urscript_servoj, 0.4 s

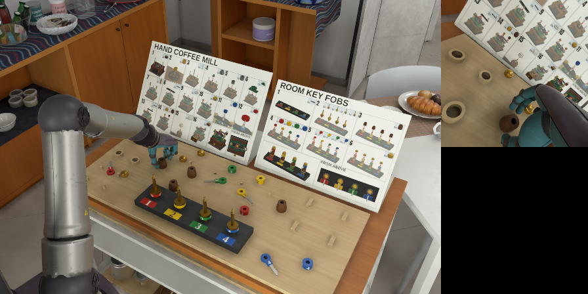R joints -46 37 -15 92 -17 19 39, 562 319 858, 0 0 -100, 98 22 0, 43, tips 15 18 124, 24 75 126, 6 76 125, -10 41 66, -21 39 59. Torso joints 585. Base. Camera -104 -610 1783, 56 55 -61, 69 -72 -1
servoj([-0.8012, 0.6469, -0.2581, 1.6039, -0.3031, 0.3231, 0.6787])
rq_move(141)
set_thumb([0.015, 0.018, 0.124])
set_index([0.024, 0.075, 0.126])
set_middle([0.006, 0.076, 0.125])
set_ring([-0.010, 0.041, 0.066])
set_little([-0.021, 0.039, 0.059])
set_torso([0.585])
set_base([0.000, 0.000, 0.0000])

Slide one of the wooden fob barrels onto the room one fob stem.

servoj([-0.8077, 0.6661, -0.2679, 1.6120, -0.3047, 0.2967, 0.6899])
set_middle([0.006, 0.077, 0.125])
set_ring([-0.010, 0.040, 0.065])
